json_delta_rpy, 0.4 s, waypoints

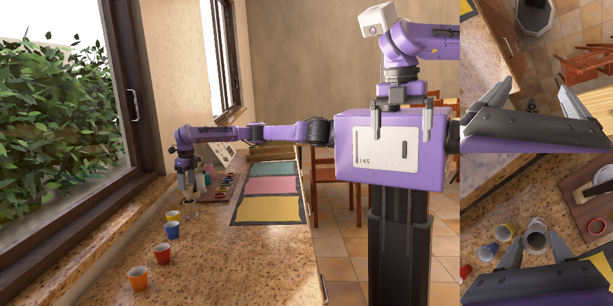R 387 -692 137, 2 -14 -99, -98 -18 0, 55. L 410 106 375, 0 0 -100, 0 100 0, 94. Base. Camera 1218 272 543, -74 -63 -23, -63 77 -10

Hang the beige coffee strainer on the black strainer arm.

{"right": {"position": {"x": -61.3, "y": -25.6, "z": 128.5}, "rotation": {"roll": 0.1, "pitch": 0.1, "yaw": -13.3}, "grip": 0.52}, "left": {"position": {"x": 0.1, "y": 0.1, "z": 0.0}}, "base": {"forward": 0.1, "left": 0.0, "turn_left": 0.0}}
